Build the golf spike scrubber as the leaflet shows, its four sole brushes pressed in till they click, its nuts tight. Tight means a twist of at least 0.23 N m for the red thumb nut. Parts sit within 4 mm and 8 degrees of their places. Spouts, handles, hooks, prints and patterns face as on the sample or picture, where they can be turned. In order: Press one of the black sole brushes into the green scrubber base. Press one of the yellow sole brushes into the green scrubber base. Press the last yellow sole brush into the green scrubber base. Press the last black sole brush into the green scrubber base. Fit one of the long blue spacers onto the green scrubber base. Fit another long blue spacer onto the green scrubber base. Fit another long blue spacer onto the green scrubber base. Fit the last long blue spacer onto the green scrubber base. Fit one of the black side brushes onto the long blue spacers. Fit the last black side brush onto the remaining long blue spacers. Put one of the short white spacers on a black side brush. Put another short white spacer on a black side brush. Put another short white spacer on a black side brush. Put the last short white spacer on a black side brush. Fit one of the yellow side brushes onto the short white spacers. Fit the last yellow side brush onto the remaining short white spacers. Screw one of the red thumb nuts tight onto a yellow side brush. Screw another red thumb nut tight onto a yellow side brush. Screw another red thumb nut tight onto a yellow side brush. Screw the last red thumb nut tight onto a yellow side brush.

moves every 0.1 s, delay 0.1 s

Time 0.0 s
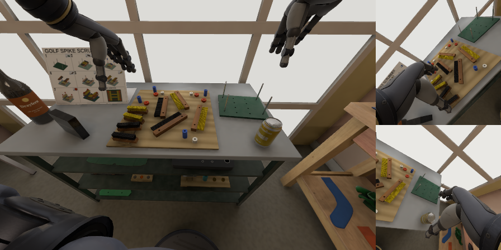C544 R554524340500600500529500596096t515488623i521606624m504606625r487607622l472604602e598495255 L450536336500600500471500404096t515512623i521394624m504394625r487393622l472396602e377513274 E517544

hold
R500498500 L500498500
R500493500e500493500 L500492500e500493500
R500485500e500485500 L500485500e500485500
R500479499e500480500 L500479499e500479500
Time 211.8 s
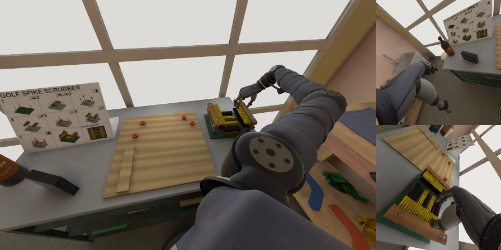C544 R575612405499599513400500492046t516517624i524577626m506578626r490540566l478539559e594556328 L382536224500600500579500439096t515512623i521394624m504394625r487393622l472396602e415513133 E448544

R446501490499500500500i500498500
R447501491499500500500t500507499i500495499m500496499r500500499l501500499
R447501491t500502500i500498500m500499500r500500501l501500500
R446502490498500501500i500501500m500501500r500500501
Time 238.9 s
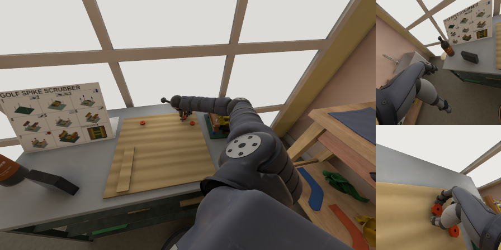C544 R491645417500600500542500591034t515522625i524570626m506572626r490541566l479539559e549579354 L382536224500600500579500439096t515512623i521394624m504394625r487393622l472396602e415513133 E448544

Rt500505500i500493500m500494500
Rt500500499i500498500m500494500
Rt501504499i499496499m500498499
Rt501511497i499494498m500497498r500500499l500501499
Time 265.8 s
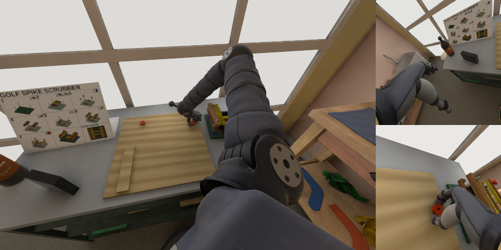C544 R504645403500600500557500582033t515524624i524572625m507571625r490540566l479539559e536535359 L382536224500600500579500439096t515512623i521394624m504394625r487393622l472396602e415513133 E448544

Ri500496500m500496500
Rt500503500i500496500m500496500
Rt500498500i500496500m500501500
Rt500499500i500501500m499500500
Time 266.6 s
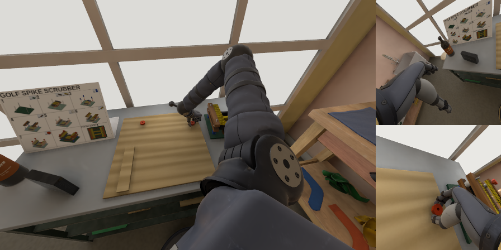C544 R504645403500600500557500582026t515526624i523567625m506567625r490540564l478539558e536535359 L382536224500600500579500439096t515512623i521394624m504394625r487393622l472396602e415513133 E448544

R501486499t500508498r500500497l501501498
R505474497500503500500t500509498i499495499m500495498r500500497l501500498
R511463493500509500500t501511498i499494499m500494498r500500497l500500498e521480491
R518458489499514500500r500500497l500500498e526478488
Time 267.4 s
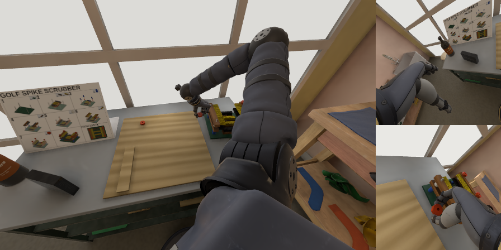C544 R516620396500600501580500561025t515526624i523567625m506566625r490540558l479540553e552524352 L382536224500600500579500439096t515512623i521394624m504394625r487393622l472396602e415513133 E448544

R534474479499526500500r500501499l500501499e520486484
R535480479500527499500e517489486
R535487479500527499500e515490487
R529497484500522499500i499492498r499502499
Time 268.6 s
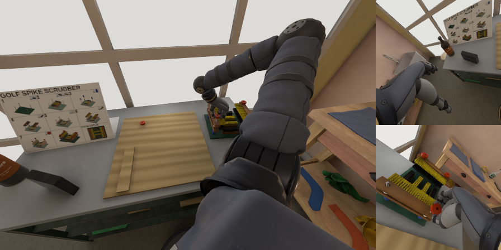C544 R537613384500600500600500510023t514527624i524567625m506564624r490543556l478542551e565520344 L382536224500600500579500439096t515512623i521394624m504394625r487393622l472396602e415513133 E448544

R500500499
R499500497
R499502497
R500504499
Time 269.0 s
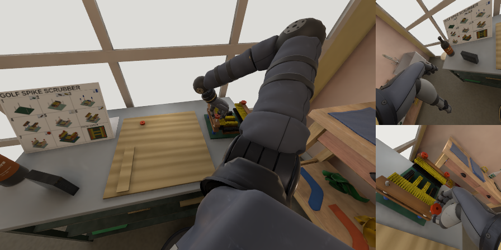C544 R537613383500600500600500510023t514527624i524567625m506564624r490543556l478542551e565519343 L382536224500600500579500439096t515512623i521394624m504394625r487393622l472396602e415513133 E448544

R500506500
R500506500
R500506500
R500505500
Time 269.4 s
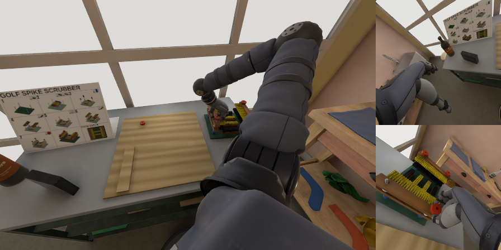C544 R537616383500600500600500510023t514527624i524567625m506564624r490543556l478542551e565521344 L382536224500600500579500439096t515512623i521394624m504394625r487393622l472396602e415513133 E448544

R500504500
hold
hold
hold
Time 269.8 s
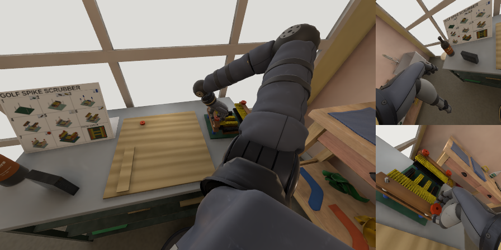C544 R537617383500600500600500510023t514527624i524567625m506564624r490543556l478542551e565522345 L382536224500600500579500439096t515512623i521394624m504394625r487393622l472396602e415513133 E448544

R500503500
R500505500500503500500
R500504500500515500500
R499502500500527500500
R500502500500534500500t504513497i498491498m501497499e496515508
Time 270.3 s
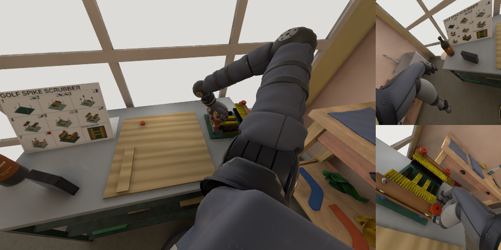C544 R537618383500600500600500500023t514527624i524567625m506564624r490543556l478542551e565525346 L382536224500600500579500439096t515512623i521394624m504394625r487393622l472396602e415513133 E448544

R500501500500533500500
R500501500500521500500
hold
hold
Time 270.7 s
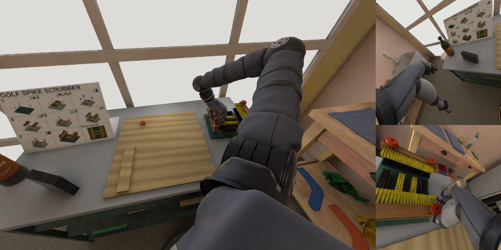C544 R537618383500600500591500459024t515527624i523567625m506564624r490543556l478542551e564529349 L382536224500600500579500439096t515512623i521394624m504394625r487393622l472396602e415513133 E448544

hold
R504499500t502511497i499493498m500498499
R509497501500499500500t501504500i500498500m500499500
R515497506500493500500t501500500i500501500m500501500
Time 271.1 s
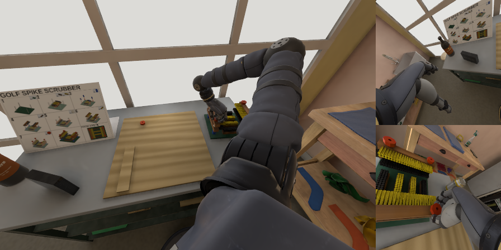C544 R537618383500600500591500459024t515526624i523567625m506564624r490543556l478542551e564529349 L382536224500600500579500439096t515512623i521394624m504394625r487393622l472396602e415513133 E448544

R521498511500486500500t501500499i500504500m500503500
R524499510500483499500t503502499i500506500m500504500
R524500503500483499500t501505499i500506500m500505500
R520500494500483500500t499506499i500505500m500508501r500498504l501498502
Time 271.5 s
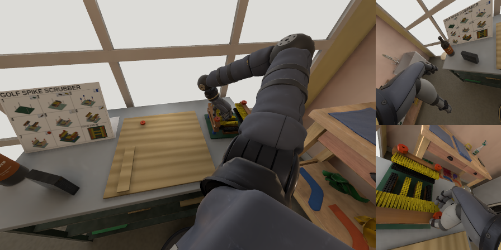C544 R544617386500600500597500475039t516514625i523569625m506566624r490543556l478542551e567526346 L382536224500600500579500439096t515512623i521394624m504394625r487393622l472396602e415513133 E448544

R512499487500482500500t496505499m500507501r500499504l500499503
R502499483500482499500r500498507l500498506
R494500484500482499500t493499500
R486500489499482500500t493494500m500501500r500500503l500500503
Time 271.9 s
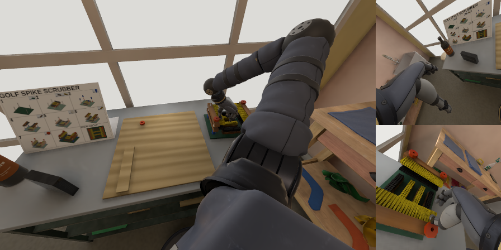C544 R549617383500600500600500500034t519525623i523574625m506574625r490541561l478540555e568519341 L382536224500600500579500439096t515512623i521394624m504394625r487393622l472396602e415513133 E448544

R481500497499482500500t496492501r500500502l501500502
R480501506500482500500t498492501r500500502
R482501513500482500500t500493501
R488501518500482500500t503494501r500500501l500500501
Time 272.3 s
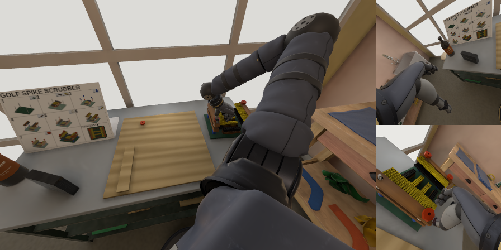C544 R543617381500600500597500526039t510521624i523574625m506575625r490540565l478539559e568517341 L382536224500600500579500439096t515512623i521394624m504394625r487393622l472396602e415513133 E448544

R495500522500483500500t505496501r500500501
R503500522501483500500t506499501e499494497
R509500519501483500500t506503500
R514500511500483500500t504507500
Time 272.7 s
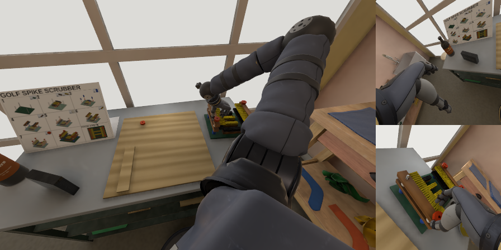C544 R540617390500600500586500551049t513510625i523574625m506575625r490540566l478539560e568517341 L382536224500600500579500439096t515512623i521394624m504394625r487393622l472396602e415513133 E448544

R518501504500483500500t501510499
R518501494500483500500t497510499 L502499500
R513501486500483500500t493507499
R503501481500483500500t491501500
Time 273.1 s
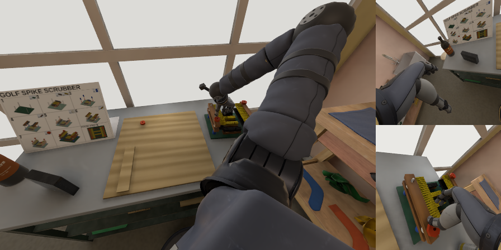C544 R546617392500600500570500571038t523521624i523574625m506575625r490540566l478539560e570512335 L382536224500600500579500439096t515512623i521394624m504394625r487393622l472396602e415513133 E448544

R493501480500482500500t491495501
R483501485500482500500t494492501
R478501492500483500500t498491501
R477501500500483500500t501491501e498500502
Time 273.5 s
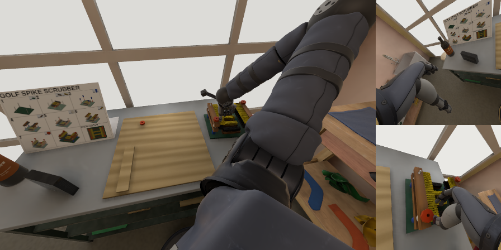C544 R543617387500600500549500587035t511524623i523574625m506575625r490540566l478539560e571508332 L382536224500600500579500439096t515512623i521394624m504394625r487393622l472396602e415513134 E448544

R478501508500483500500t505493501
R484501515500483500500t506498501
R490500519500483500500t507501501
R499500519500483501500t506505500
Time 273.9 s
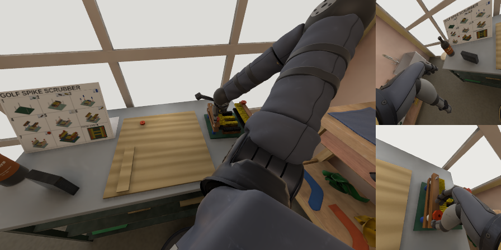C544 R535618389500600500525500597048t511512624i523574625m506575625r490540566l478539560e570509333 L382536224500600500579500439096t515512623i521394624m504394625r487393622l472396602e415513133 E448544

R506501517500483501500t503508500
R513501511500483500500t499510500
R518501503500483500500t495509499
R519501493501483500500t492504499
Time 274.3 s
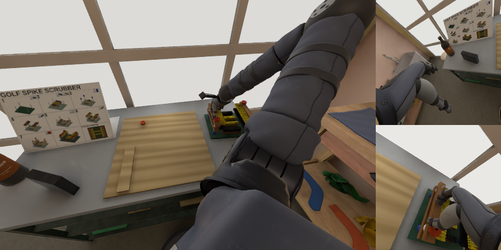C544 R536618395500600500499500600042t524518625i523574625m506575625r490540566l478539560e571508332 L382536224500600500579500439096t515512623i521394624m504394625r487393622l472396602e416513133 E448544

R515501484501483500500t489497500
R505502478500482500500t491491501
R494502477499482500500t495488502
R484501481500483500500t498489501
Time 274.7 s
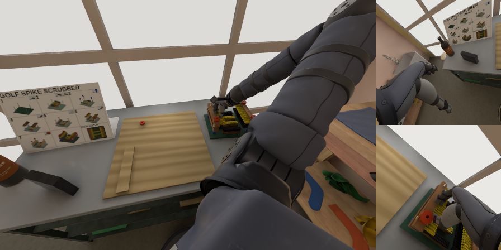C544 R540618391500600500474500596033t513526623i523574625m506575625r490540566l478539560e576508326 L382536224500600500579500439096t515512623i521394624m504394625r487393622l472396602e415513133 E448544

R479500487500483500500t502491501
R478500495499483500500t504495501
R479501503500483500500t506499501
R483501510500483500500t506503500
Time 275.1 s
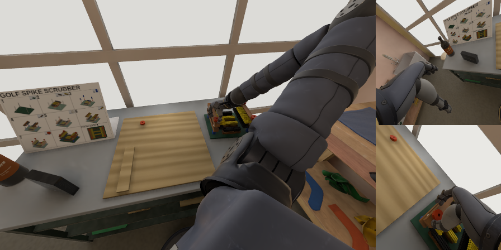C544 R533618385500600500449500586047t510512624i523574625m506575625r490540566l478539560e577508326 L382536224500600500579500439096t515512623i521394624m504394625r487393622l472396602e415513133 E448544

R490500515500483500500t505506500
R498500517500483501500t502509499
R507500517500484501500t497511499
R518501517501490500500t493510499
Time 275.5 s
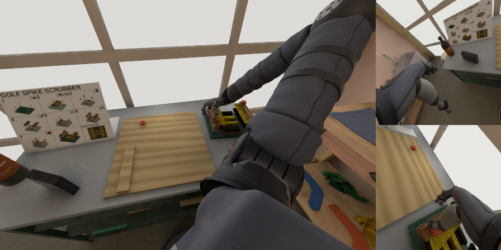C544 R528618390500600499429500570048t523512625i523574625m506575625r490540566l478539560e573510332 L382536224500600500579500439096t515512623i521394624m504394625r487393622l472396602e415513134 E448544

R527501516t491506500
R532502502t488497501 L503499502
R527503484t487492501
R512500473t491492500
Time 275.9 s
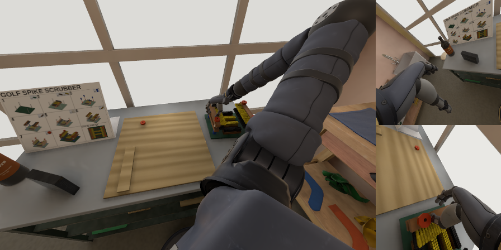C544 R536618393500600500423500564033t517526623i523574625m506575625r490540566l478539560e576511331 L382536224500600500579500439096t515512623i521394624m504394625r487393622l472396602e416513133 E448544

R497498472500497500500t499496500
R493499482500479499500t504498500e505503498
R497500495500460499500e501512510
R501502502499451500500e496518519
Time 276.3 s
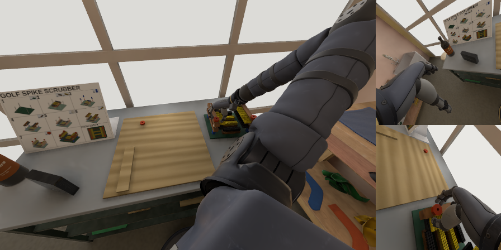C544 R537618384500600501415500553041t512519624i523574625m506575625r490540566l478539560e580511327 L382536224500600500579500439096t515512623i521394624m504394625r487393622l472396602e415513134 E448544

R502502503499450500500
R502501501500450500500
R500499498500454500500 L499500498
R499499498499472500500
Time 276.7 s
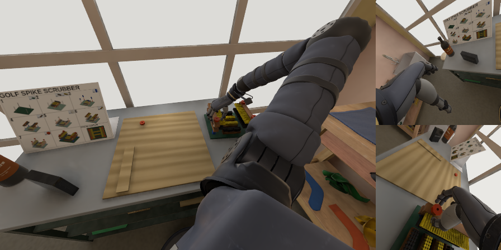C544 R537619383500600501402500481041t514519624i523574625m506575625r490540566l478539560e577520334 L382536224500600500579500439096t515512623i521394624m504394625r487393622l472396602e415513133 E448544

R500500499499490500500
hold
hold
R500499501500503500500t501503500i500497500m500496500
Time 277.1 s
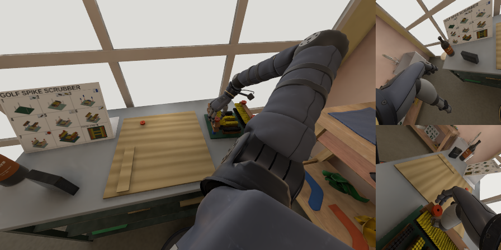C544 R538618383500600500410500456041t514519624i523574625m506575625r490540566l478539560e577524338 L382536224500600500579500439096t515512623i521394624m504394625r487393622l472396602e415513133 E448544

R500498501500505500500t501511500i500489500m500488500
R500498500500509500500
R500499500500514500500t500509500i500496500m500495500
R500500500500525500500t501503499i500500499m500498498
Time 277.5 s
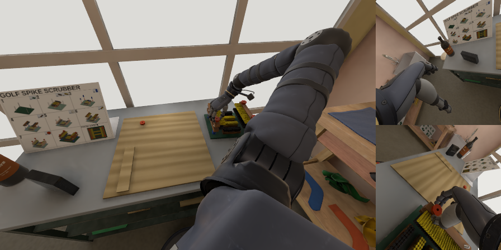C544 R538618384500600500407500464027t515525624i524567626m507567626r490540566l478539560e577523337 L382536224500600500579500439096t515512623i521394624m504394625r487393622l472396602e415513133 E448544

R500500500500536500500t503513496i499495498m499493496r500500497l501500498
R500500500500542500500t505523493i499490497m499489495
R500499500500543500500t507525492i498489497m499488495r500500497l501501497
R500499500500543500500t508525492i498487497m499487496r500500497
